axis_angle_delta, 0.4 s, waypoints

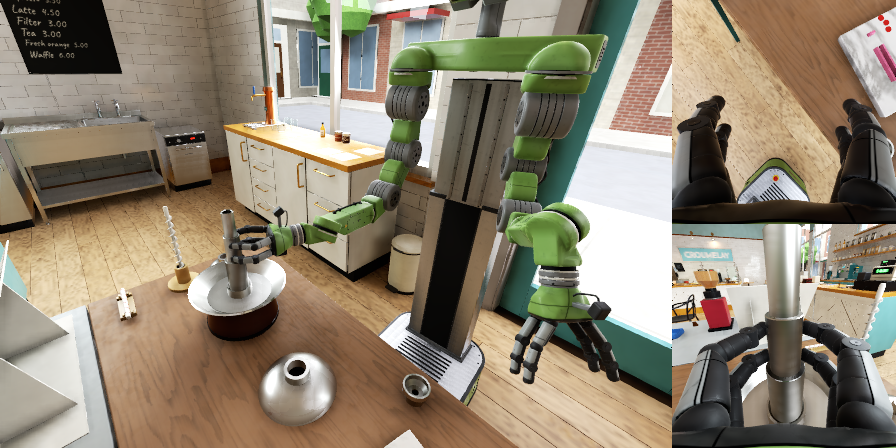R 718 -281 227, 91 -41 -1, -41 -91 0, 32, tips 18 -23 146, 18 25 146, -18 25 146, -18 -23 146. L 492 415 168, 35 35 -87, 71 -71 0, 126, tips 18 74 147, 18 -74 147, -18 -74 147, -18 74 147. Base. Camera 1035 364 642, -65 -60 -46, -68 73 1

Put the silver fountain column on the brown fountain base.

right position: 0.0 0.1 -0.4; gripper: 1.8; thumb: 0.0 3.1 -1.5; index: 0.0 -4.3 -2.3; middle: 0.0 -4.3 -2.3; ring: 0.0 4.2 -2.2
left position: 0.0 0.0 0.0; thumb: 0.0 0.0 0.0; ring: 0.0 0.0 0.0
base: 0.0 0.0 0.0
